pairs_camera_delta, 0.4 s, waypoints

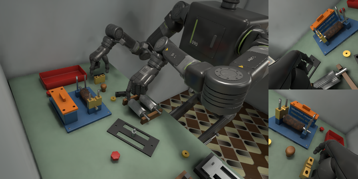R -182 -88 879, -4 87 49, -78 28 -56, 49, tips 15 3 125, 15 90 126, 6 44 70, -10 41 62, -22 40 56. L 11 22 710, -11 82 56, 78 -28 55, 45, tips 14 -5 124, 14 -88 126, 7 -43 71, -10 -41 62, -22 -39 56. Base. Camera 544, 14 -79 -60

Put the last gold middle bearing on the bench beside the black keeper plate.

R: position x=+1 y=-2 z=-1 rotation rx=+0.1 ry=+0.0 rz=-0.1 grip=-1 thumb thumb_x=+0 thumb_y=+1 thumb_z=+0 index index_x=+0 index_y=+1 index_z=+0 middle middle_x=+0 middle_y=+0 middle_z=+3 ring ring_x=+0 ring_y=+0 ring_z=+3 little little_x=+0 little_y=+1 little_z=+1 | L: position x=-43 y=-61 z=-59 rotation rx=+2.6 ry=-1.1 rz=+2.1 grip=+3 thumb thumb_x=+0 thumb_y=+2 thumb_z=+0 index index_x=+1 index_y=-1 index_z=+0 middle middle_x=+0 middle_y=-1 middle_z=+3 ring ring_x=+0 ring_y=+0 ring_z=+2 little little_x=+0 little_y=+0 little_z=+3
